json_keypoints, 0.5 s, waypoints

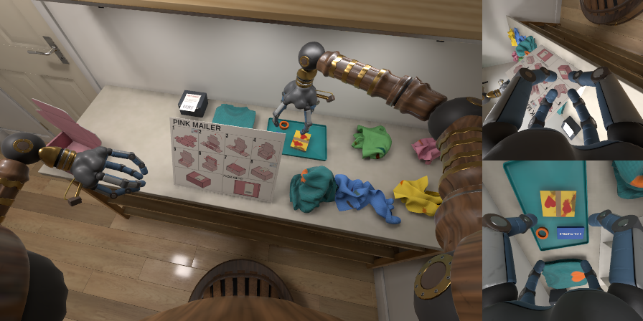R 752 -224 979, 0 0 -100, -39 92 0, 133, tips 0 -76 179, 77 0 179, 0 76 179, -76 0 179. L 433 334 1035, 3 -74 -67, -72 45 -53, 39, tips 0 29 179, 29 0 179, 0 -29 179, -29 0 179. Base. Head 0 58. Camera 104 -2 1679, 53 0 -85, 0 -100 0
{"right": {"points": [752.5, -224.1, 1098.5, 782.0, -294.5, 978.4, 722.8, -153.3, 978.6], "thumb": [0.0, -76.4, 178.9], "index": [76.5, 0.4, 179.2], "middle": [-0.4, 76.3, 178.9], "ring": [-76.3, 0.4, 178.8]}, "left": {"points": [429.1, 422.9, 1115.1, 411.4, 346.8, 1019.4, 453.9, 320.6, 1050.4], "thumb": [0.0, 29.0, 178.7], "index": [28.7, -0.2, 179.0], "middle": [-0.4, -29.3, 178.9], "ring": [-29.0, -0.2, 179.0]}, "base": [0.0, 0.0, 0.000], "head": [-0.001, 1.011]}

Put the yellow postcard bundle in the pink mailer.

{"right": {"points": [752.7, -221.5, 1098.9, 782.4, -292.6, 979.0, 722.9, -150.8, 978.8], "thumb": [0.0, -77.1, 178.8], "index": [76.9, 0.4, 179.2], "middle": [-0.4, 76.7, 178.9], "ring": [-76.6, 0.4, 178.8]}, "left": {"points": [429.4, 425.5, 1114.0, 411.6, 349.2, 1018.5, 454.1, 323.1, 1049.6], "thumb": [0.0, 29.3, 178.7], "index": [29.2, 0.0, 179.1], "middle": [-0.4, -29.8, 178.9], "ring": [-28.9, -0.3, 179.0]}, "base": [-2.1, -9.1, 0.000]}
